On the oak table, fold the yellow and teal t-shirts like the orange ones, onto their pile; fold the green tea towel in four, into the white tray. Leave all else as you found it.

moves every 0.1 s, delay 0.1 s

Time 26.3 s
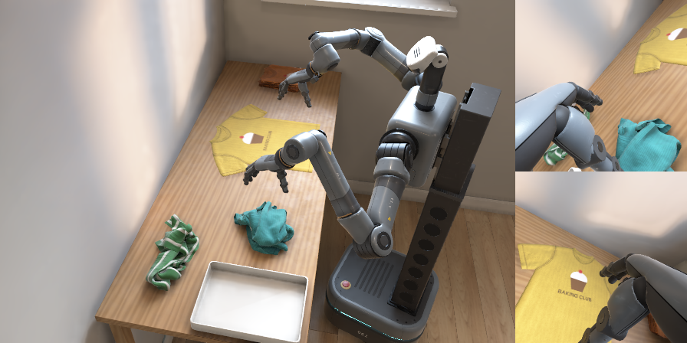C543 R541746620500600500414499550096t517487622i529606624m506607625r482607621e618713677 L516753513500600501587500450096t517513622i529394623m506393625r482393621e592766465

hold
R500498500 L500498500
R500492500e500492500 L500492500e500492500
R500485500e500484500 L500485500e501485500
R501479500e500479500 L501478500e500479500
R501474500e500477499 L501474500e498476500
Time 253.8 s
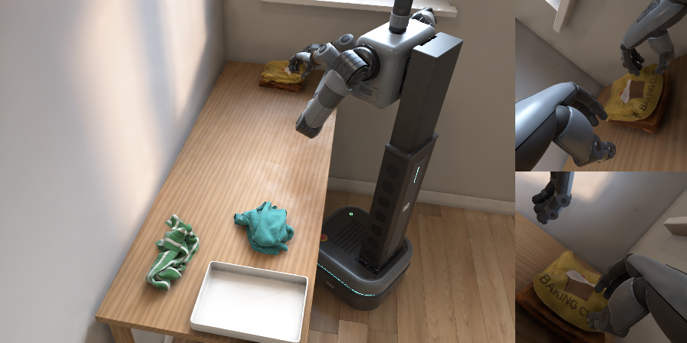C543 R564782758456589515415454523031t517523623i526570625m506571624r485570621e690720745 L553770717471594515552529420036t516479624i526427625m506427624r485427621e557768612

R481506498500501500500 L480489476499500493500m500499500r500499500
R481505498499501500500 L481488477499500493500i500498500m500499500r500498500
R482506498 L481489477499500493500m500499500
R482506499500502501500 L481489476499500493500t500501500m500498500
R482505499500502501500 L481488476499500494500i500499500m500499500r500499500
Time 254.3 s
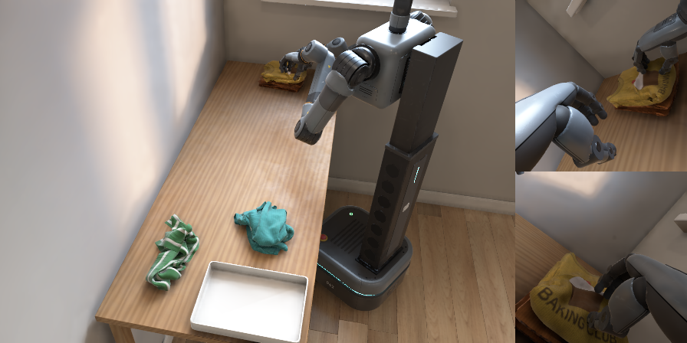C543 R554786758456588514415453526031t517523623i526570625m506571624r485570621e681724747 L543764704483598514555521419040t516481624i526425625m506425624r485425621e555768601

R483505498499501500500 L482489478500500494500
R490503499 L489494487
L496498495
L500499500499499500500
R501500500
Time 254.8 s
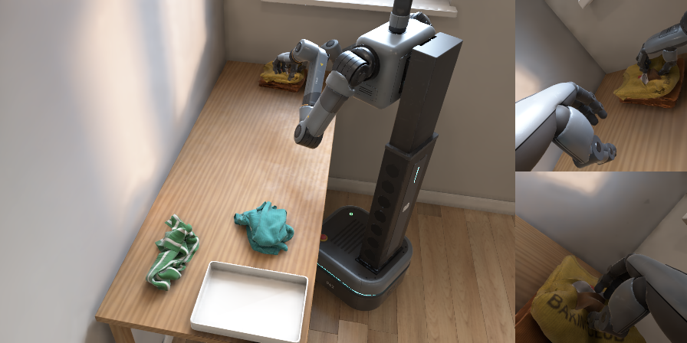C543 R549787757455588514416453527031t517523623i526570625m506571624r485570621e674727747 L538760697490598514556517419041t516482624i526424625m506424624r485424621e555768595

hold
hold
L500500499
R500500500t504502501i500504500m500501501
Rt528515498i502522500m500511503r500506501
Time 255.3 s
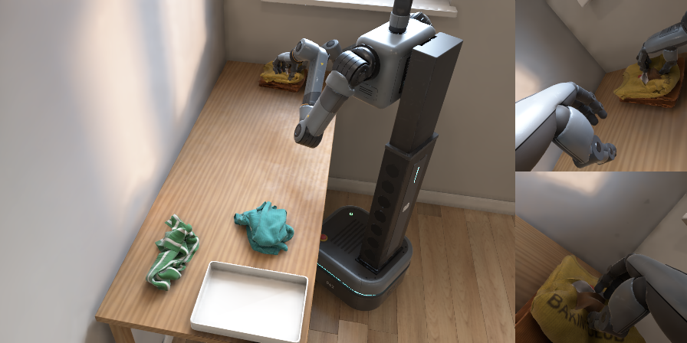C543 R549787757455588514416453527032t518523623i526571625m506571624r485570621e674727747 L538760697490599514556517419041t516482624i526424625m506424624r485424621e555768595

Rt548535486i504545493m500542502r498519503
Rt547553469i507562476m500562491r496548495
Rt521560457i505545476m500560481r494560481
Rt495549463i503524482m500537480
Rr498522485
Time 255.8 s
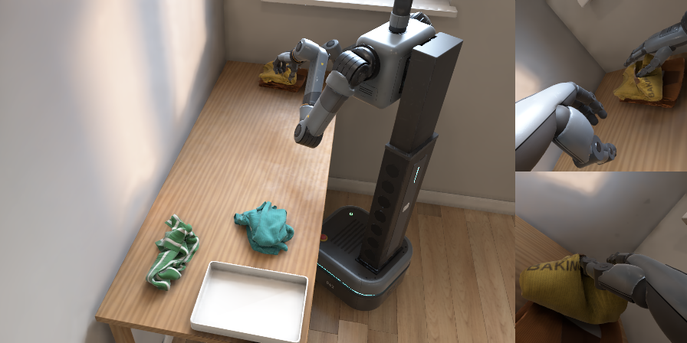C543 R549787757455588514416453527037t573583588i532635604m506638615r480626613e674727747 L538760697490599514556517419041t516482624i526424625m506424624r485424621e555768595

Rt491511493i501506494m500509491r499510491
Rt494504498m500507493r499508492
Rt496502499
hold
Rt493503500
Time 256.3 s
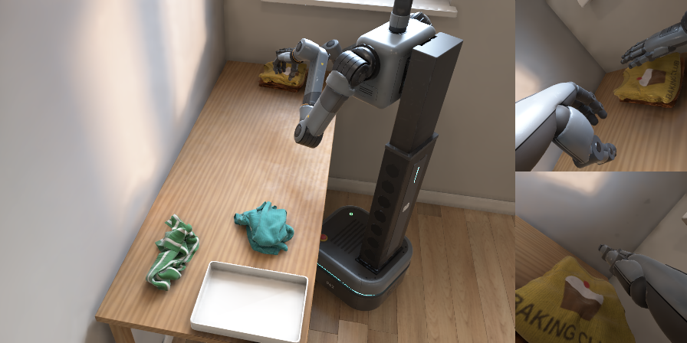C543 R549787757455588514416453527029t561602574i533642597m506653602r478644598e674727747 L538760697490599514557517419041t516482624i526424625m506424624r485424621e555768595

Rt493503500
Rt499501500
Rt498501500
Rt501500500
R499502500t499501500
R499505500t499501500
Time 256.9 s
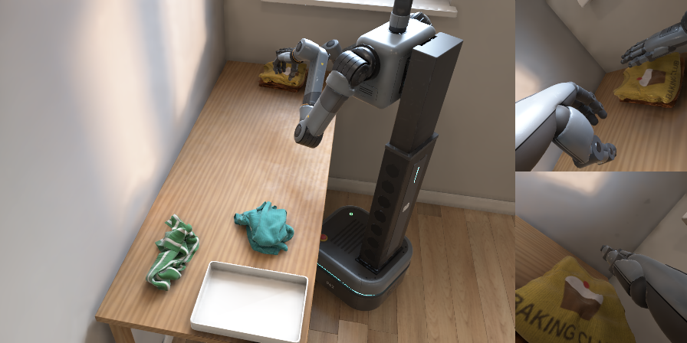C543 R549788757455588514416453528028t558603574i533643597m506653602r478644597e674728747 L538760697490599514557517419041t516482624i526424625m506424624r485424621e555768595

R499506500
R498505500500499499500t499500500
R498505500
R498505500t501500500
R499506500
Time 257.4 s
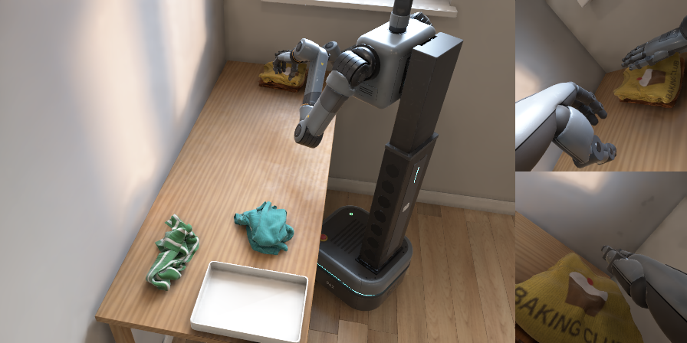C543 R548791757456589514415454527028t556604574i533643597m506653602r478644597e673729747 L538760697490599514557517419041t516482624i526424625m506424624r485424621e555768595

R499505500
R499505500500499499500
R499505500
R499505500
R499506500
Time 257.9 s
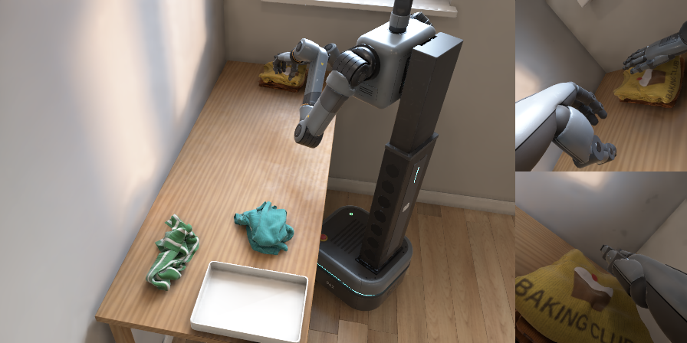C543 R547794757457589514415455526028t558603574i533643597m506653602r478644597e672731746 L538760697490599514557517419041t516482624i526424625m506424624r485424621e555768595

R499506500499499500500
R500506500499499499500
R500505500
R499505500
R500506500
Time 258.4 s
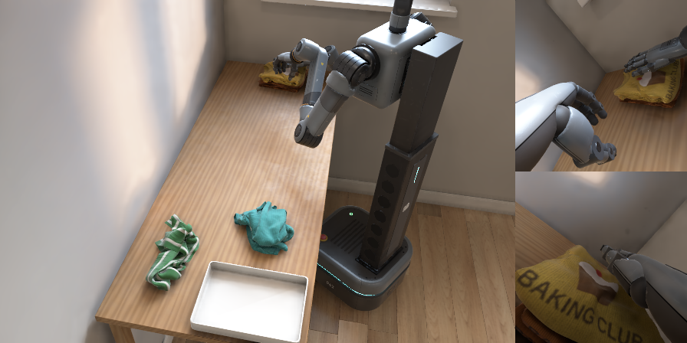C543 R547797757458590512414456526028t558603574i533643597m506653602r478644597e671733745 L538760697490599514557517419041t516482624i526424625m506424624r485424621e555768595

R500505500
R500505500
R500506500
R500506500
R500505500
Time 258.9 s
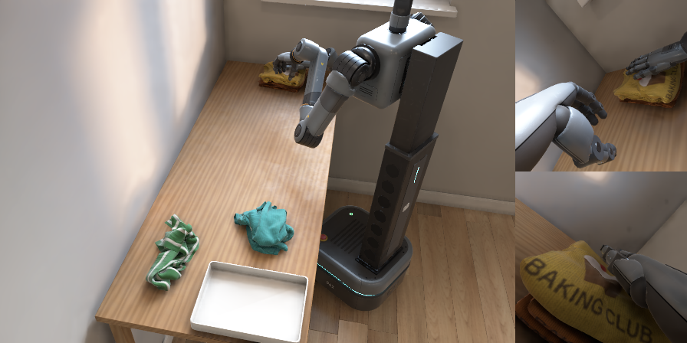C543 R547800757458590512414456526028t558603574i533643597m506653602r478644597e671737743 L538760697490599514557517419041t516482624i526424625m506424624r485424621e555768595

R500505500
R500505500
R500505500
R500505500
R500506499
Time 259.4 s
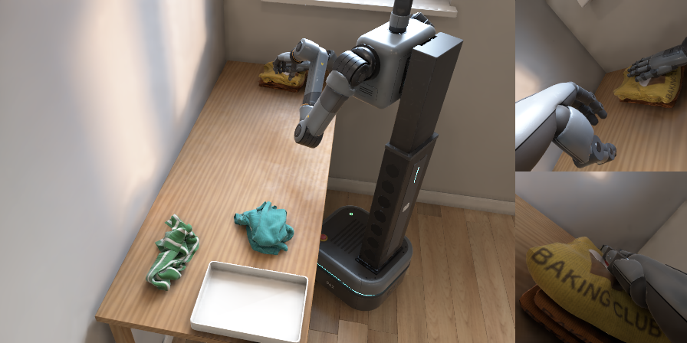C543 R547803757458590512414456526028t558603574i533643597m506653602r478644597e671739742 L538760697490599514557517419041t516482624i526424625m506424624r485424621e555768595

R500506499
R500506500
R500505500
R500505500
R500505500
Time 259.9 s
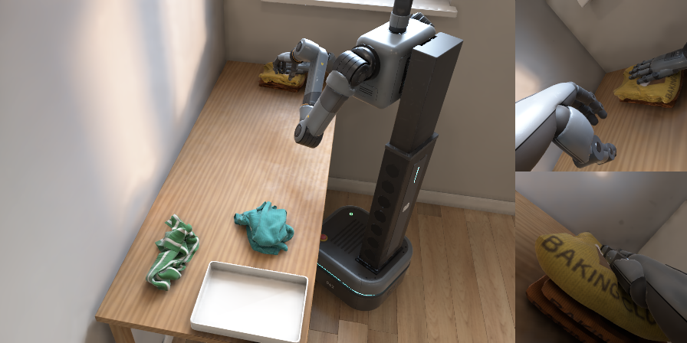C543 R547806757458590512414456526028t558603574i533643597m506653602r478644597e671743739 L538760697490599514557517419041t516482624i526424625m506424624r485424621e555768595

R500504500
hold
R500500500
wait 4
Rr500499500
hold
R500492500e499488509
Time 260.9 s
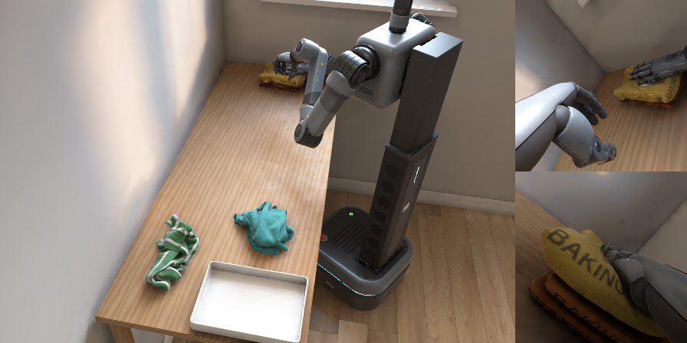C543 R547807757458590512414456526028t558603574i533643597m506653602r478644597e670744738 L538760697490599514557517419041t516482624i526424625m506424624r485424621e555768595

R500481500500499500500 Le497498498
R500473500500500499500r500501500
R500472498
R499472497500503498500
R498473494499504497500
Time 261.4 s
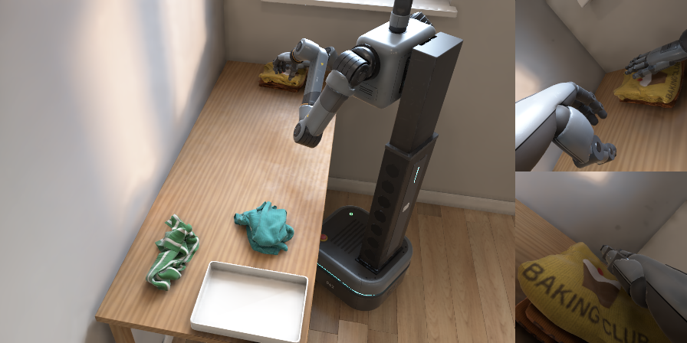C543 R547797757458590512414456526028t558603574i533643597m506653602r478645597e670733745 L538760697490599514556517419041t516482624i526424625m506424624r485424621e554767595

R496474491499505497500
R495474488499505497500
R495475485499505497500
R494475483499505497500e488480506
R496482487500504498500e490486504
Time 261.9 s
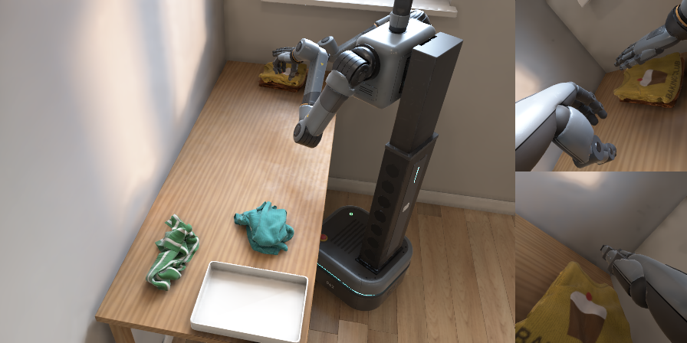C543 R545783752464592514415461534028t558603574i533643597m506653602r478645597e666718751 L538760697490599514557517419041t516482624i526424625m506424624r485424621e554767595

R498492494e495493502
hold
hold
hold
hold
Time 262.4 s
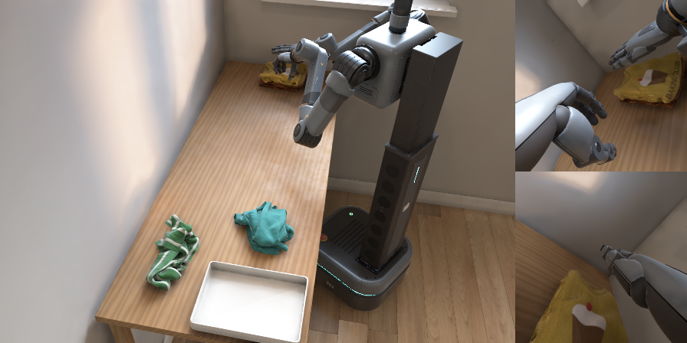C543 R544778748466593516415463538028t558603574i533643597m506653602r478645597e664714752 L538760697490599514557517419041t516482624i526424625m506424624r485424621e554767595

B499500500
B489500501
B474500500
B462500494
B458501487
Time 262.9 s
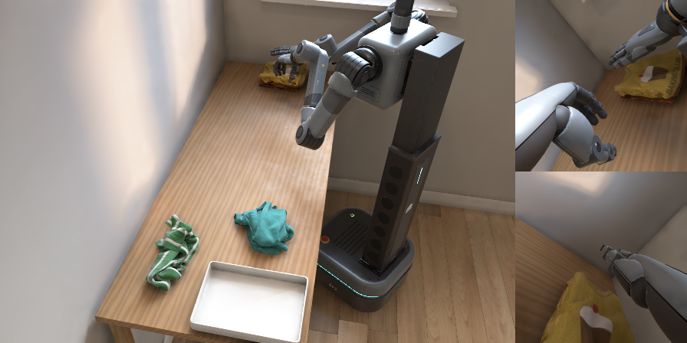C543 R545779742466593514414463536028t558603574i533643597m506653602r478645597e668714746 L540761690490599513559516421041t516482624i526424625m506424624r485424621e562767587

B464501488
B478502489
B493501493
B499501507
B498501527
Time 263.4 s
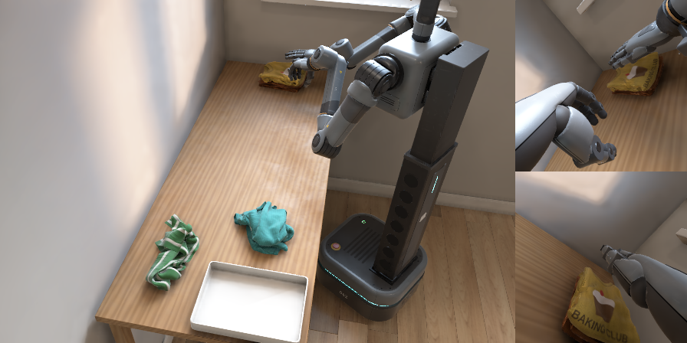C543 R559778734466593516415462537028t558603574i533643597m506653602r478645597e678714739 L553760682490598514557517419041t516482624i526424625m506424624r485424621e569767581

R499498497 B496501544
L502497494 B493501554
B491501561
R499501500 L499500499 B491501567
B491501572
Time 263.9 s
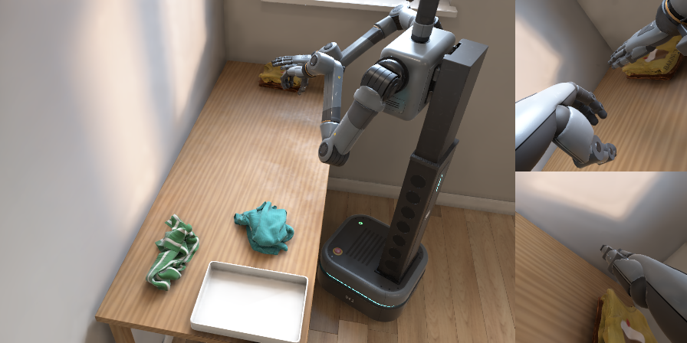C543 R542778715464593510410462523028t558603574i533643597m506653602r478645597e660714739 L545760664488599512569517429041t516482624i526424625m506424624r485424621e577767566

B491501575
R501499498 B490501575
B490501573
B491501569
B492501564
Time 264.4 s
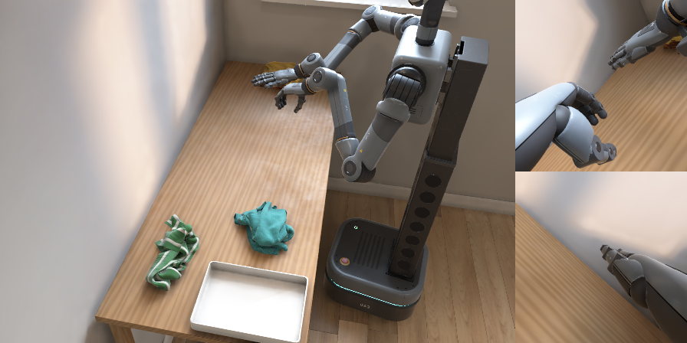C543 R521778674463593499407463496028t558603574i533643597m506653602r478645597e624714731 L539760626485599508587517453041t516482624i526424625m506424624r485424621e601767541

B493501553
B494501542
R500500501 L500500501 B496501529
R500500502 B498501517
R500500503 L500500502
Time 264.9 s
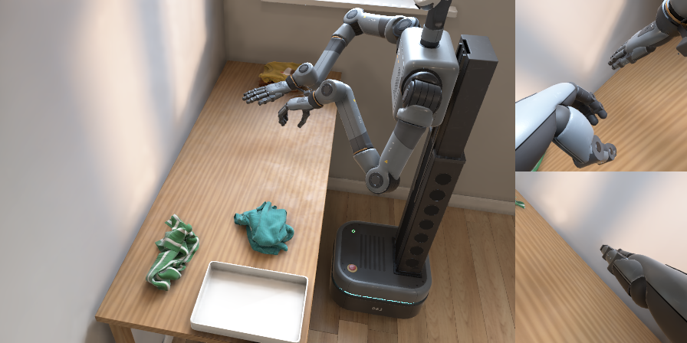C543 R515778650463593493409462480028t558603574i533643597m506653602r478645597e609714724 L541760605484599505593517468041t516482624i526424625m506424624r485424621e614767533

hold
hold
hold
hold
hold
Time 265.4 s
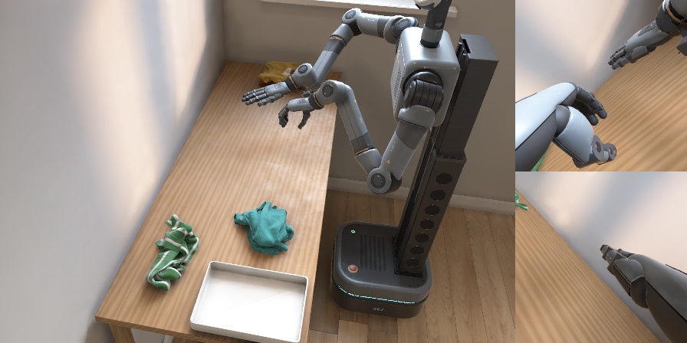C543 R515778650463593492409462480028t558603574i533643597m506653602r478645597e609714724 L541760605484599505593517468041t516482624i526424625m506424624r485424621e614767533

hold
B500500500
Rt509494503i500496504m500498501
Rt521472517i498487513m500491509r501495505
Rt517443535i497478519m500477517r502484514
Rt487418545i497470521m500464519r502479517
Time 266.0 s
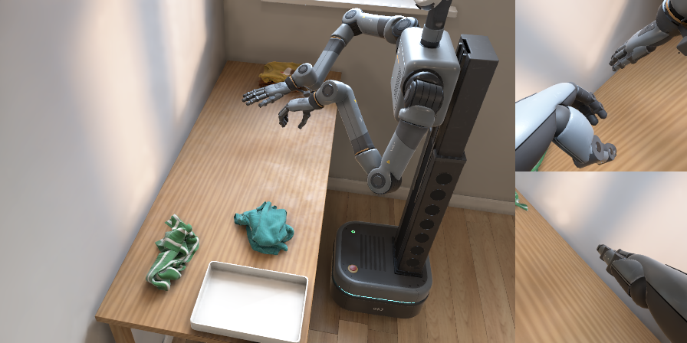C543 R515778650463593492409462480036t573589583i532635605m506647607r478642600e609714725 L541760605484599505593517468041t516482624i526424625m506424624r485424621e614767533

Rt442410532i498479513m500466513r503476516
Rt443436515i498485508m500478506
Rt465469501m500490502r501485506
Rt487487497r501490503
Rt494495498
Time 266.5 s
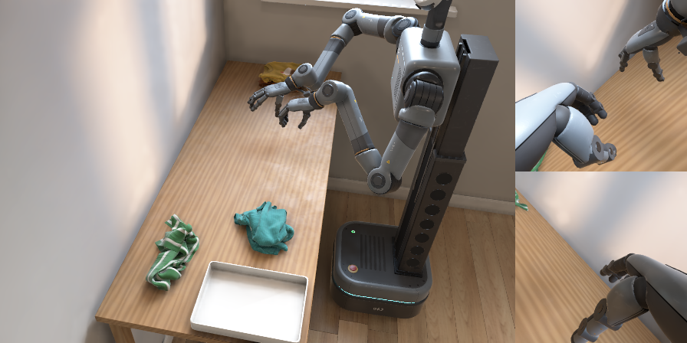C543 R515778650463593492409462480096t523492624i529607623m506609624r481614619e609714725 L541760605484599505593517468041t516482624i526424625m506424624r485424621e614767533

hold
hold
hold
hold
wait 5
R501495501500501498500t500504501i500496501r500496500 L496503485500494500500t500501500
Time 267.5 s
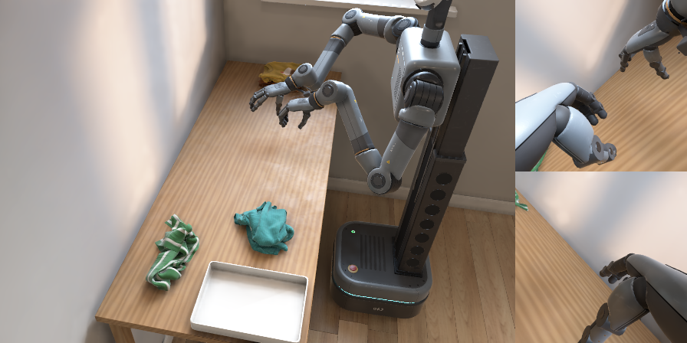C543 R515778650463593492409462480096t517487622i529606623m506607625r482607621e609714725 L541760605484599505593517468041t516482624i526424625m506424624r485424621e614767533

R502491502500502497500t499506502i499493501m500497500 L491507469500488500500i500499500m500499500r500499500
R503489502501502496500t499507502i499493501m500495500r501494500 L489508463500486499500
R504490501501502496500t500505501i499494500m500493500r501494500 L489508463500485499500t501501500
R503490502501503496500i500495500r501494500 L489508463500485500500
R503491503501503496500t500505500i499495500m500493500r501494500 L489508464500486500500t500501500i500499500m500499500r500499500
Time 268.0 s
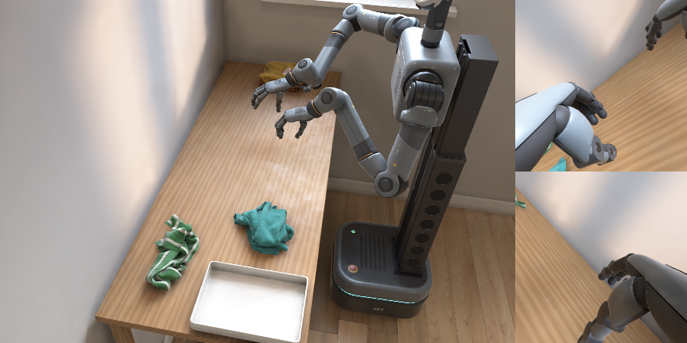C543 R516774651468595494407467483090t517494623i528598625m506602625r483601621e609709725 L536764590484599502598516487043t516482624i526423625m506423624r485423621e619768529

R503490503501502496500t500508500i499495500r501494500 L489508464499486499500t500501500
R503489502500502496500t500495499i499494500m500493500r501494500 L489508463499485499500t500501500
R503489502500503496500i499494500m500495500r501494500 L489508463500485500500
R503490502501503496500i499494500m500493500r501494500 L489508464500486500500t500501500m500499500r500499500e505498494
R503490502501502496500i499494500m500490500r501494500 L489508464499486500500
